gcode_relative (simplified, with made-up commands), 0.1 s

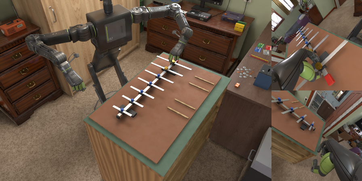R 350 -419 1014, 0 0 -100, 97 26 0, 15, tips 18 26 107, 17 68 107, 6 43 74, -10 40 66, -21 39 60. L 399 311 945, 2 1 -100, -14 99 1, 32, tips 15 -23 124, 24 -71 126, 7 -70 126, -10 -40 62, -21 -40 57. Base. Camera 1346 -650 1926, -60 39 -70, 56 83 -3

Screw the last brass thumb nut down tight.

T1 G91 G1 X0.0 Y0.0 Z0.0 A0.0 B0.0 C0.0 S15.2
T2 G91 G1 X-0.7 Y-0.1 Z0.2 A-0.1 B0.0 C9.2 S32.4
T2 M100 (little) -0.5 0.6 1.2
